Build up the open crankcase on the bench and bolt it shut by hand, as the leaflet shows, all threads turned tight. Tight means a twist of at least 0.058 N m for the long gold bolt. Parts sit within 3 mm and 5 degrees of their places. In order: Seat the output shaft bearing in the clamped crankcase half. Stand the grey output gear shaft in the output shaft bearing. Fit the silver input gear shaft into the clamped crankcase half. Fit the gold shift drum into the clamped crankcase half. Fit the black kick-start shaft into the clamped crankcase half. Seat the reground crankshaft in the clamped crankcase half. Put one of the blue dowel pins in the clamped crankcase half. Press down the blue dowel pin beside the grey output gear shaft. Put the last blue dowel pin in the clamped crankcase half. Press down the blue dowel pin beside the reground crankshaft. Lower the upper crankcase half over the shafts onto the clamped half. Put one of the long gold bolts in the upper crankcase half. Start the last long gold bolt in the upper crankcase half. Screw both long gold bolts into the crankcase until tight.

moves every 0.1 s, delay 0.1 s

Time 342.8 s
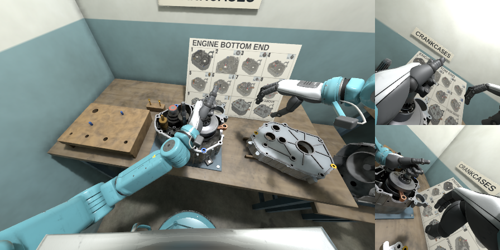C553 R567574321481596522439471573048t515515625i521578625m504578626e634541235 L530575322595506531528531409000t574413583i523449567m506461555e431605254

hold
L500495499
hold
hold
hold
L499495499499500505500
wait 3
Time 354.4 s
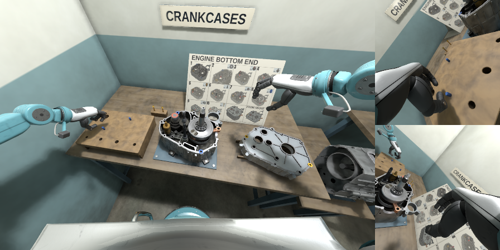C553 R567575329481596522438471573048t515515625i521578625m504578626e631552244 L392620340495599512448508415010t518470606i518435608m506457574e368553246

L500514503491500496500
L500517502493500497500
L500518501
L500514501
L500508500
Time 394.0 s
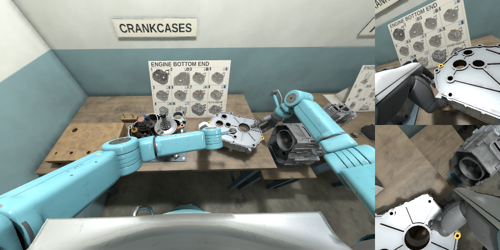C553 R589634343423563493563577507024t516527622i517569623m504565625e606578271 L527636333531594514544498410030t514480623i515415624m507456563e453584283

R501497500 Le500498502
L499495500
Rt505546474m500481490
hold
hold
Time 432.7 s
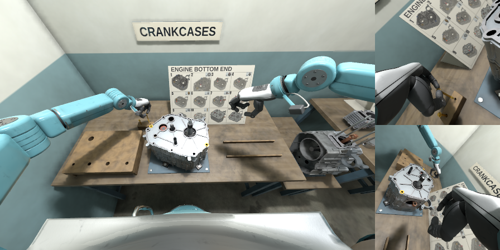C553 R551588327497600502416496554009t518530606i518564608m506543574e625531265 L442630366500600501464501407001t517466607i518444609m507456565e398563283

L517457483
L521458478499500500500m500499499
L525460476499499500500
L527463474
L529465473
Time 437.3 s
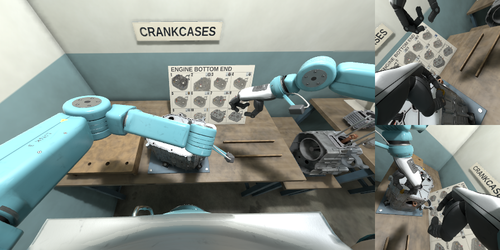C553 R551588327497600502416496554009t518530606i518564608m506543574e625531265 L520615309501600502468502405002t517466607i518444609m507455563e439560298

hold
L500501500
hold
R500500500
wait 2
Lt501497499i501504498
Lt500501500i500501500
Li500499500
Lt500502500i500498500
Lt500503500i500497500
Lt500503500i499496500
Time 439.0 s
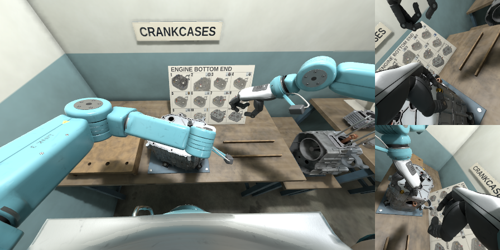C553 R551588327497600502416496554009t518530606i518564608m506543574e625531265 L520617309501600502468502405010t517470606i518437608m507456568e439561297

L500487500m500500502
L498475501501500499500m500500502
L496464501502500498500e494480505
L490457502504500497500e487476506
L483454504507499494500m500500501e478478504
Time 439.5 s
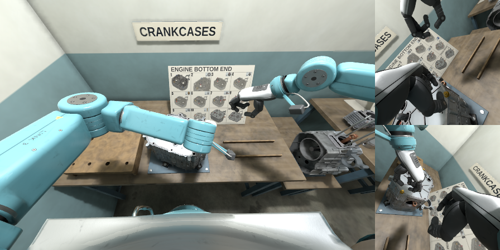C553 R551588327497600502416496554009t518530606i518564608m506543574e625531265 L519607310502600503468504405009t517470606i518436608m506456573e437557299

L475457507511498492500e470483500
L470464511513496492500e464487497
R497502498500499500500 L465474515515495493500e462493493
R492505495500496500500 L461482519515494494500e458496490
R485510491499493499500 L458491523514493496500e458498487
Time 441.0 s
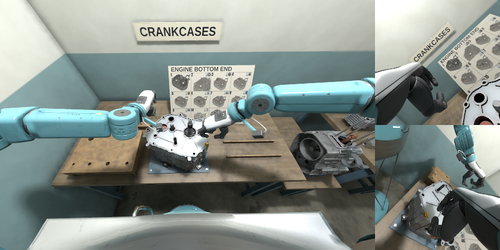C553 R522607311500600500401500510009t518530606i518564608m506543574e609537285 L462596346504586550496551414009t517470606i518436608m506456574e389551281

R496503497 L462528525494496502500e493500493
L462530525492496501500e496498496
L463531524490497501500e499499499
L464534521488498500500e501500501
L466536519488498500500e504501504
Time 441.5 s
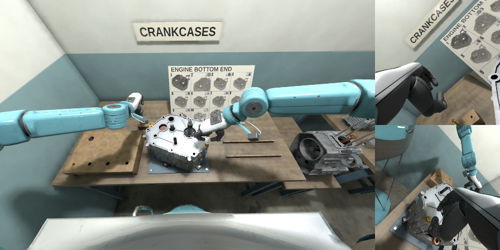C553 R520608309500600500400500507009t518530606i518564608m506543574e607538286 L442612359498592540500540408009t517470606i518436608m506456574e386552277

L471539516489499500500e508504507
L478541512490500499500
L485535508493500499500
L492525504
L497515501499500500500
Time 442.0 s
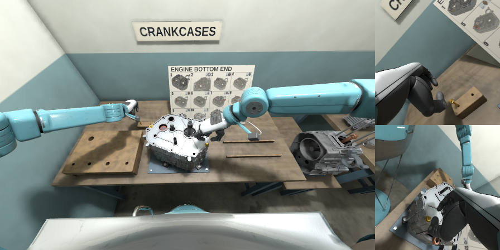C553 R520608309500600500400500507009t518530606i518564608m506543574e607538286 L428632366499598522502522402009t517470606i518436608m506456574e390555280

L499507500
hold
hold
hold
hold
hold
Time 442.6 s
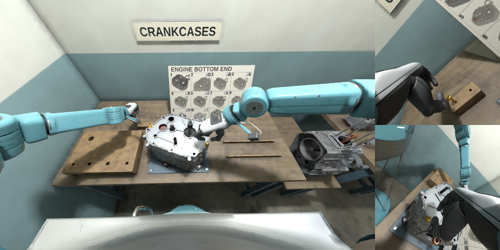C553 R520608309500600500400500507009t518530606i518564608m506543574e607538286 L427636366499598521502521402009t517470606i518436608m506456574e391557281

hold
L500502501497500500500
L500505501494500500500
L500508502490500499500
L499510502488499499500
L500513502489500499500
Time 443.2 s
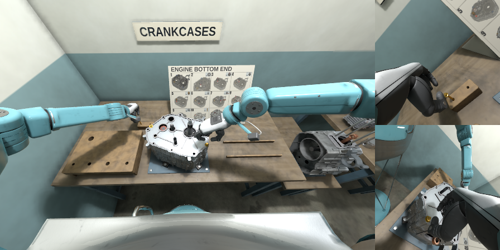C553 R520608309500600500400500507009t518530606i518564608m506543574e607538286 L427638366499599513502513401009t517470606i518436608m506456574e394555283

L500516502491500500500
L500516501495500500500
L500513500e509504504
L500509499
hold
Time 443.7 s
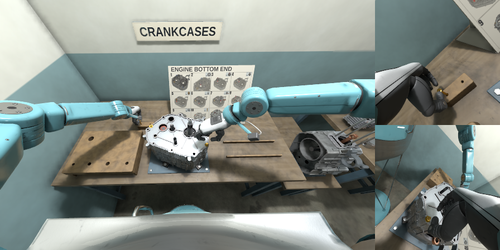C553 R520608309500600500400500507009t518530606i518564608m506543574e607538286 L427646366500600500502500400009t517470606i518436608m506456574e401556288

hold
hold
L499500500
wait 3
Lt500495500i501505500
hold
Li500505500
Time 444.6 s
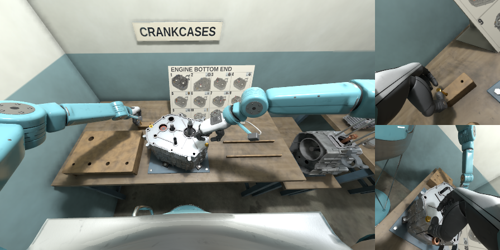C553 R520608309500600500400500507009t518530606i518564608m506543574e607538286 L427647366500600500502500400008t517469606i518437608m506456574e402556289

Lt500498500i500505500
Li500505500
Lt500499500i501505500
Lt500501499i500501499
Lt501498498i501503498m500500499
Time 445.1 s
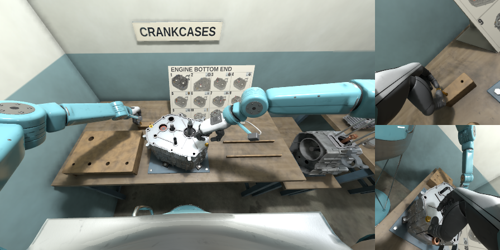C553 R520608309500600500400500507009t518530606i518564608m506543574e607538286 L427647367500600500502500400001t517466607i518444609m506456574e402556289

L500501500t501495497i501504497m500500497
Lt501494497i501505497
L501498500t501493497i501507497m500500497
L500493500m500500497
L500485500m500500497
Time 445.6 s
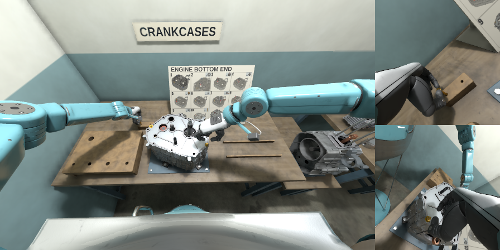C553 R520608309500600500400500507009t518530606i518564608m506543574e607538286 L427647366500600500502500400001t518466606i519444608m506456571e402556289

L500479500m500500497
L500474500
L500473500t500493496m500500497
L502469498
L504462495m500500497e487475494
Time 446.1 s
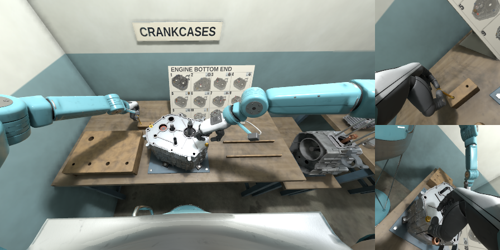C553 R520608309500600500400500507009t518530606i518564608m506543574e607538286 L427636366500600500502500400001t518466607i519444609m506456567e397549287

L508456490500499500500e486471493
L512454484499498500500e486472491
L516454480499495500500i501507496m500499498e488476491
L519455477500491500500e492475492
L521459475500488500500
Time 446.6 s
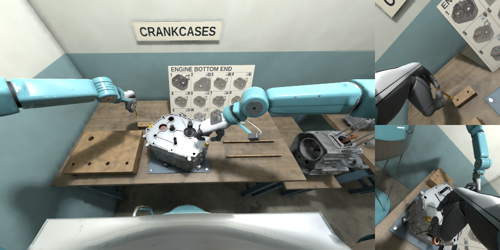C553 R520608309500600500400500507009t518530606i518564608m506543574e608538286 L432613360500600500506500400001t518466606i519444609m506456564e390536283

L522463475499485500500
L521470475499482500500
L520476478499482500500
L519482480500482500500
L518487481500482500500e518489512
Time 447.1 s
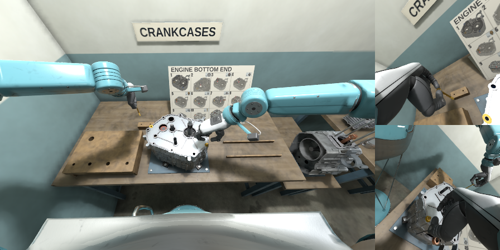C553 R520609309500600500400500507009t518530606i518564608m506543574e607538286 L442595347500600501533501405001t518466606i518444609m506455562e391528284

L517490482499482500500
L517493483499482500500
L518497483499484500500
L518502482500488500500
L515506485500493500500
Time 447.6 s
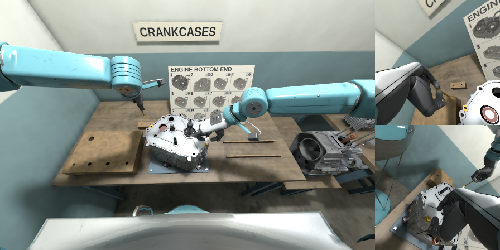C553 R520609309500600500400500507009t518530606i518564608m506543574e607538286 L451590338500600500561500421001t518466606i518444609m506455562e401524290

L509508491
L505508495499499500500
hold
L501502500
hold
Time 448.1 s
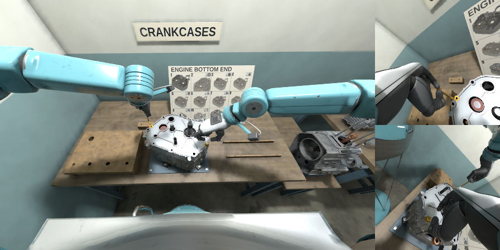C553 R520609309500600500400500507009t518530606i518564608m506543574e607538286 L456594333500600500566500425001t518466606i518444609m506455562e406526293

hold
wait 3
L499503500502500501500
L499506501503500501500
L500508501503500501500
L500508501503500501500
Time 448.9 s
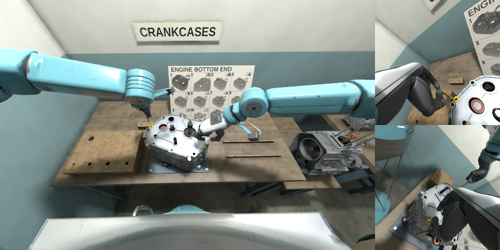C553 R520609309500600500400500507009t518530606i518564608m506543574e607538286 L456595333499600503566503425001t518466606i518444609m506455562e406527293

L499507501
L499506500
L500504500
hold
hold
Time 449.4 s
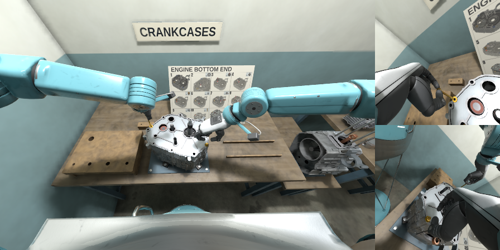C553 R520609309500600500400500507009t518530606i518564608m506543574e607538286 L456598334498600505566505425001t518466606i518444609m506455562e407529293

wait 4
L501501500
L501502500e502499501
L501503500e502498501
L501503500
L501503500
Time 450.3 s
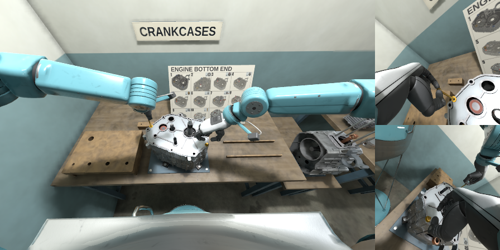C553 R520608309500600500400500507009t518530606i518564608m506543574e607538286 L456599333498600505566505425001t518466606i518444609m506455562e407528294

L500504500
L500504500
L500504500
hold
L500501500
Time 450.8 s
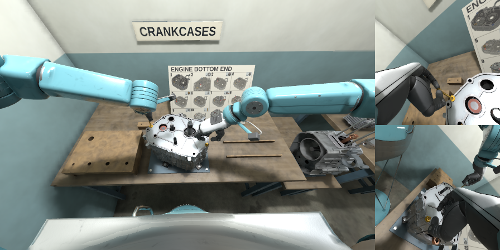C553 R520608309500600500400500507009t518530606i518564608m506543574e608538286 L456601333498600505566505425001t518466606i518444609m506455562e408529294

hold
Lt501494497i502507495
hold
hold
hold
R499500500500496500500 L500506500
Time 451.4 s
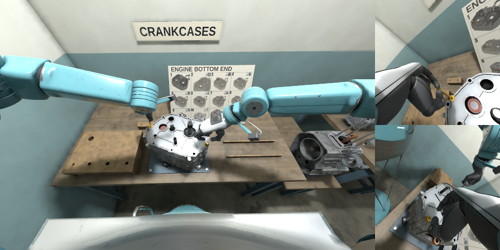C553 R520608309500600500400500507009t518530606i518564608m506543574e608538286 L456601334498600505566505425002t518466607i520444608m506455562e408529294

R499501500500493500500 L500512500
R500503500500488500500 L500515500
R500504500500485500500 L500516500
R499504500500482500500 L500516500
R499504500500481500500 L500516500
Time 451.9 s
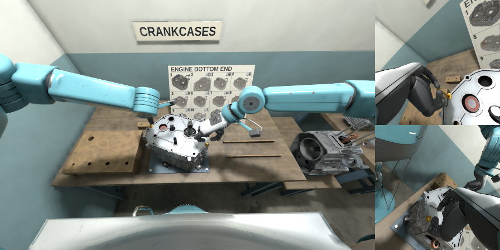C553 R520609309500600500400500491009t518530606i518564608m506543574e606540287 L456606334498600505566505425002t518466606i520444608m506455562e408533295

R499504499500481500500 L500516500
R500505499500481500500 L500516499e502506501
R500504500500481500500 L500513500
R499504499500481500500 L500510500
R499504500500481500500e485503509 L500507500
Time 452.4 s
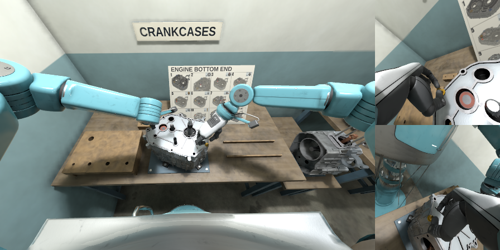C553 R519612309500600500410500457009t518530606i518564608m506543574e600545291 L456615334498600505566505425002t518466606i520444608m506455562e410537295

R500505500500482500500 L500504500
R500505500500482500500
R499506499500481500500
R500507500500482499500
R500508500500484499500
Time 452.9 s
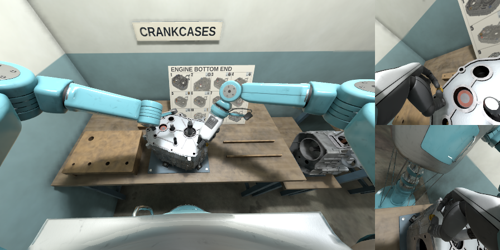C553 R519614309499600500427499432009t518530606i518564608m506543574e593548295 L456617333498600505566505425002t518466606i520444608m506455562e410538296

R500507500500488500500
R500504500500493500500
R500502500500497500500
R500501500500498500500
hold
